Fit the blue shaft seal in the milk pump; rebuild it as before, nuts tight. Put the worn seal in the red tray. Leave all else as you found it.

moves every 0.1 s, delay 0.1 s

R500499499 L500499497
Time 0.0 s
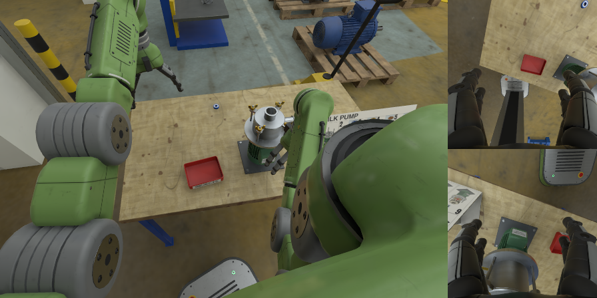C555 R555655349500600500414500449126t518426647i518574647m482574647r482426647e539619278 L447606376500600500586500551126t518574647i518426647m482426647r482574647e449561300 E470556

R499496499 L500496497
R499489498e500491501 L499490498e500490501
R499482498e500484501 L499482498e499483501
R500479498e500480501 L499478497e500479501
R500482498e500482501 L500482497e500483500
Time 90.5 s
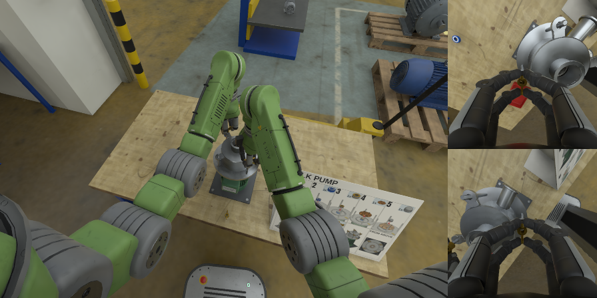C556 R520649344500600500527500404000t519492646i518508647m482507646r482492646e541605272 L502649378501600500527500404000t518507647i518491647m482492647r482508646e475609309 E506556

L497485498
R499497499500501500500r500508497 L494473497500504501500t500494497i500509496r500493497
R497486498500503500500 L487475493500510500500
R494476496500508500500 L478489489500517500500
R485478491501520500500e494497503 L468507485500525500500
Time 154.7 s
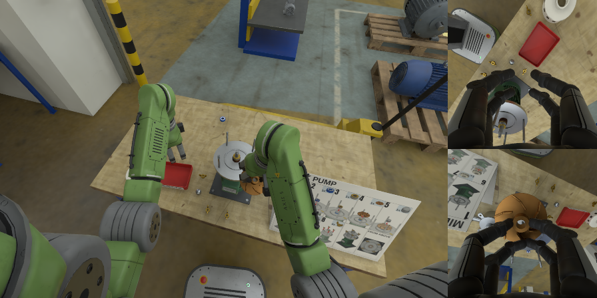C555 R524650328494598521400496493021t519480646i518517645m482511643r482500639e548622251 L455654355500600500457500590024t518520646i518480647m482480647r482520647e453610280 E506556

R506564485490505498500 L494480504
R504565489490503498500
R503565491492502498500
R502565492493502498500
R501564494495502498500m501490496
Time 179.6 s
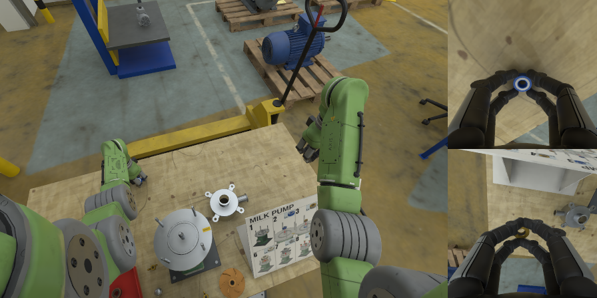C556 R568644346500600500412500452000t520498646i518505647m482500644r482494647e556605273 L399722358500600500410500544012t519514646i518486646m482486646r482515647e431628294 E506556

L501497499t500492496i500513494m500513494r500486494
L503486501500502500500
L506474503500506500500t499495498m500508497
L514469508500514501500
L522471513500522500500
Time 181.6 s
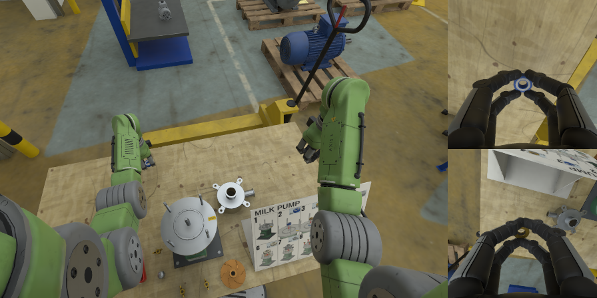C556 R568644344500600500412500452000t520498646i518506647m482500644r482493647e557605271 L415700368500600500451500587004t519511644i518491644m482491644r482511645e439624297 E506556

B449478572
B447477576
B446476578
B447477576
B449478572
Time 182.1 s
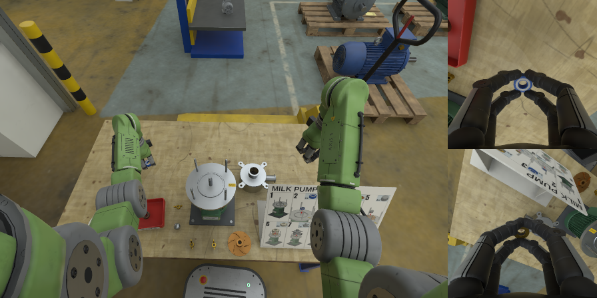C556 R568644346500600500412500452000t520498646i518506647m482500644r482493647e557605274 L416700369500600500451500587004t519511644i518491644m482491644r482511645e440624301 E506556

B454481566
B460484557
B468487545
B477491532
B487495518
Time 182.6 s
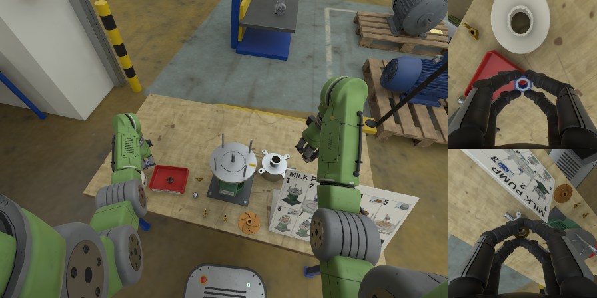C555 R568644347500600501412501452000t520498646i518506647m482500644r482493647e557605276 L416700370500600501451500587004t519511644i518491644m482491644r482511645e439624301 E506556

hold
hold
hold
hold
hold
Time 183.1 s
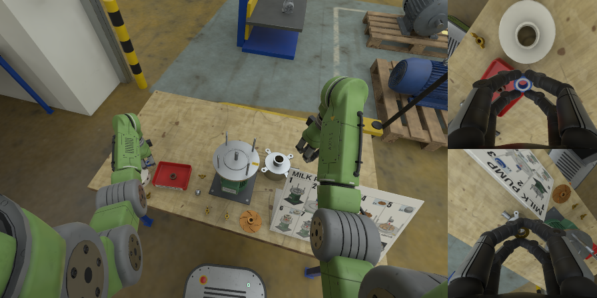C556 R568644346500600500412500452000t520498646i518506647m482500644r482493647e556605272 L415700369500600500451500587004t519511644i518491644m482491644r482511645e438624296 E506556

hold
hold
hold
hold
hold
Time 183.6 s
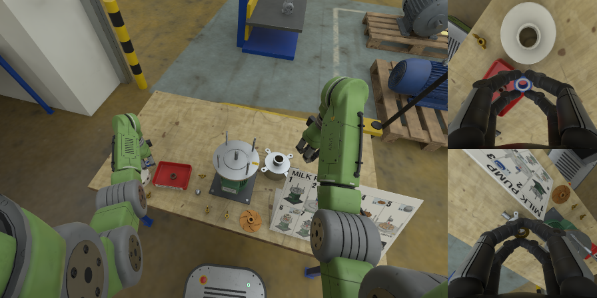C555 R568644346500600500412500452000t520498646i518506647m482500644r482493647e556605273 L415700369500600500451500587004t519511644i518491644m482491644r482511645e438624297 E506556

L514489498
L530478495
L544469493
L551464493
L555461494
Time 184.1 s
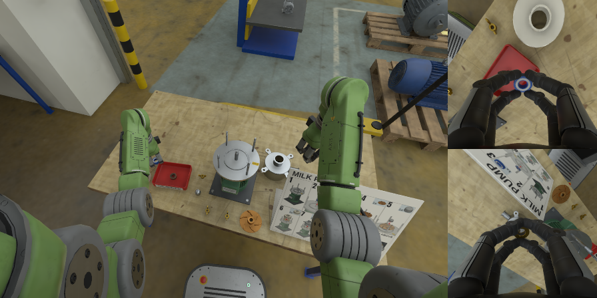C556 R568644346500600500412500452000t520498646i518506647m482500644r482493647e556605273 L426693368500600501451499587004t519511644i518491644m482491644r482511645e443625292 E506556

L557461494
L557461494
L557460493
L557460493
L557460493
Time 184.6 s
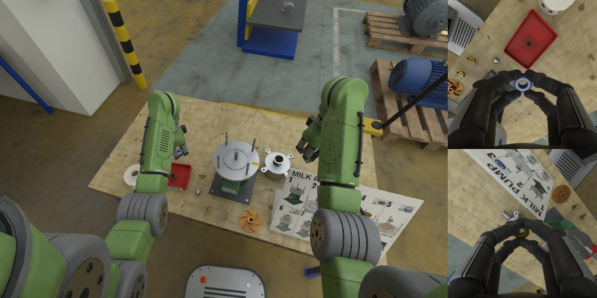C556 R568644346500600500412500452000t520498646i518506647m482500644r482493647e556605273 L457671365499600501451499587004t519511644i518491644m482491644r482511645e453622288 E506556

L557460493
L557460493
L558461493
L557463493
L556470493499501499500
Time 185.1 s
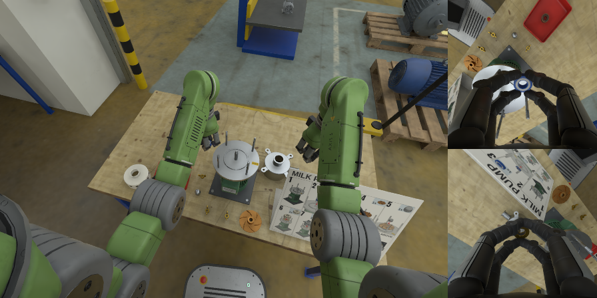C556 R568644346500600500412500452000t520498646i518506647m482500644r482493647e556605273 L487650362499600501451499587004t519511644i518491644m482491644r482511645e464612291 E506556

L553480493
L544499494
L532516495
L517527497
L506528498
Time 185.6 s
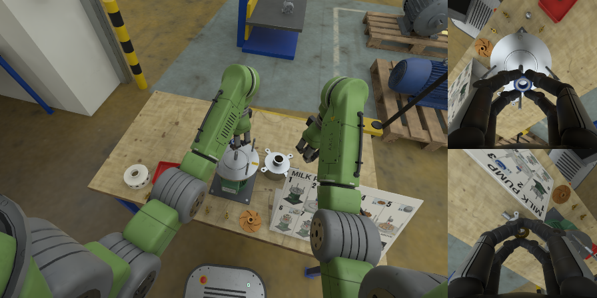C556 R568644346500600500412500452000t520498646i518506647m482500644r482493647e555605273 L510648360499600499451500587004t519511644i518491644m482491644r482511645e475608295 E506556

L500518499
L499506499
L499500499
Le497487496
hold
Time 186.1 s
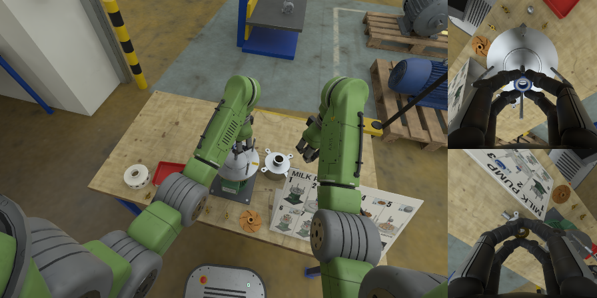C556 R568644346500600500412500452000t520498646i518506647m482500644r482493647e556605273 L511655360500600500451500587004t519511644i518491644m482491644r482511645e476613295 E506556

hold
Le498489497
L499501499
L499504498
L499505498
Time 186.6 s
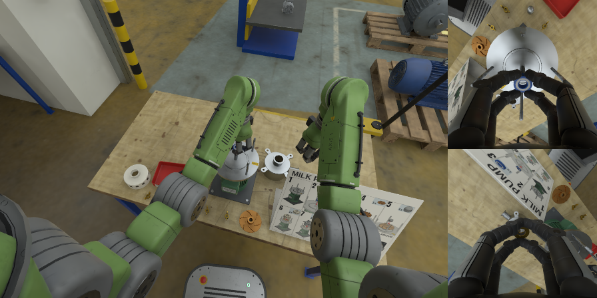C556 R568644346500600500412500452000t520498646i518506647m482500644r482493647e556605273 L511656360500600500451500587004t519511644i518491644m482491644r482511645e476613294 E506556

L499505498
L500505499
L500505498
L499505498
L499505499
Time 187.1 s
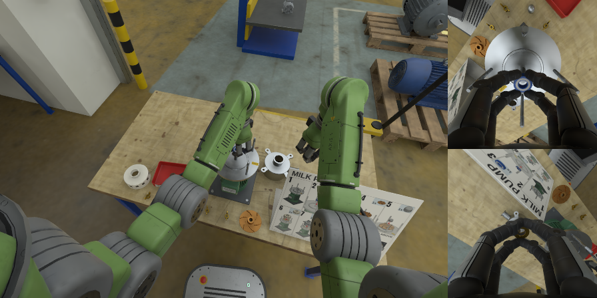C556 R568644346500600500412500452000t520498646i518506647m482500644r482493647e556605273 L511659360500600500451500587004t519511644i518491644m482491644r482511645e476615294 E506556

L499505499
L499505499
L499505499
L499505499
L499505499
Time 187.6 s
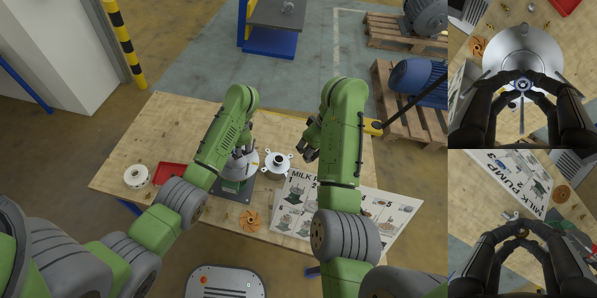C556 R568644346500600500412500452000t520498646i518506647m482500644r482493647e556605273 L511662360500600500451500587004t519511644i518491644m482491644r482511645e475616294 E506556

L499506499
L500506499
L500505499
L500505499
L499505499
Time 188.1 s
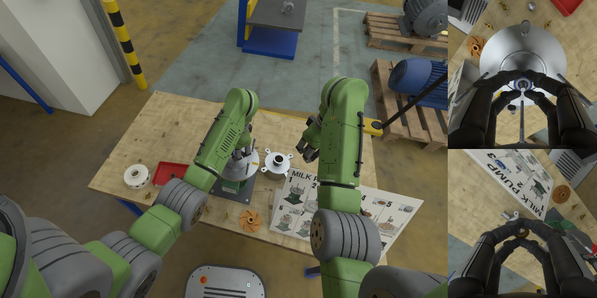C556 R568644346500600500412500452000t520498646i518506647m482500644r482493647e556605273 L511665360500600500451500587004t519511644i518491644m482491644r482511645e475618293 E506556

L499505499t500497499i500507498m500505498r500492497
L500506499i500507497m500506497r500491496
L500505499
L499505499i500508497
L499505499t499496498m500507497r500490496
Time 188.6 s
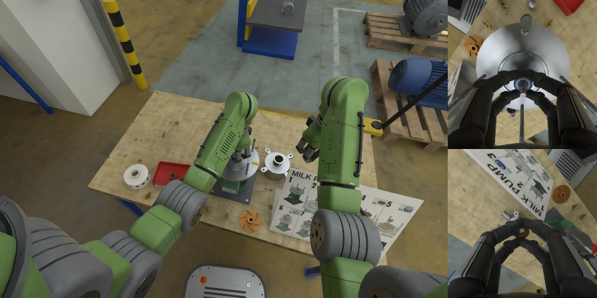C556 R568644346500600500412500452000t520498646i518506647m482500644r482493647e556605273 L511668360500600500451500587004t519511645i518491644m482491644r482511645e475619293 E506556

L500505499
L500505499t499495498i500509496
L500506499
L500506499t499497499i500507497m500505498r500492497
L499504499i500506498m500504499r500493497
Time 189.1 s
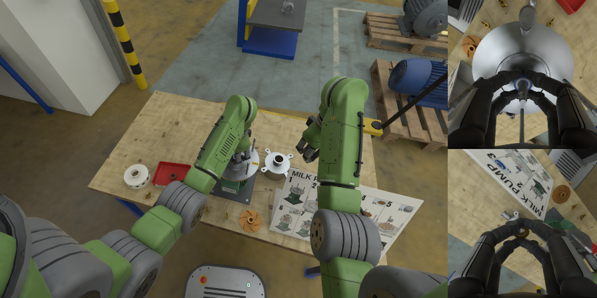C556 R568644346500600500412500452000t520498646i518506647m482500644r482493647e556605273 L511671360500600500451500587004t519511644i518491644m482491644r482511645e475620293 E506556

L499502499
Lt500498500i500505499m500503499r500494498
Lt500498499i500506497m500504498
Lt500497499i500507497m500506498r500492497
Lt499496498i500508496m500507497r500491496
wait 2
R498499499
L500500499
